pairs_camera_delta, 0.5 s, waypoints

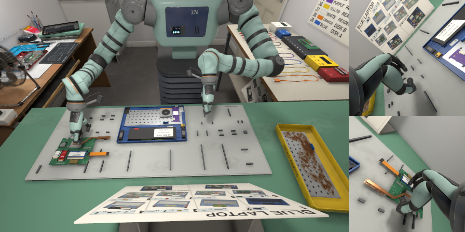R -354 83 659, 2 69 72, -12 72 -68, 25, tips 13 14 90, 13 65 91, 5 37 62. L 130 -24 704, 2 68 73, -4 -73 68, 12, tips 14 -22 90, 14 -57 92, 5 -36 62. Base. Camera 581, -1 -68 -73

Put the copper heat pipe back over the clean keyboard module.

R: position x=-35 y=+14 z=-10 rotation rx=-0.4 ry=+0.2 rz=+0.8 grip=-1 thumb thumb_x=+0 thumb_y=+0 thumb_z=+0 index index_x=+0 index_y=+1 index_z=+0 middle middle_x=+0 middle_y=-1 middle_z=+1 | L: position x=+0 y=+0 z=+0 rotation rx=-0.4 ry=+0.0 rz=+0.2 grip=-1 thumb thumb_x=+0 thumb_y=+0 thumb_z=+0 index index_x=+0 index_y=+0 index_z=+0 middle middle_x=+0 middle_y=+0 middle_z=+0 | base forward=+0 left=+0 turn_left=+0.0
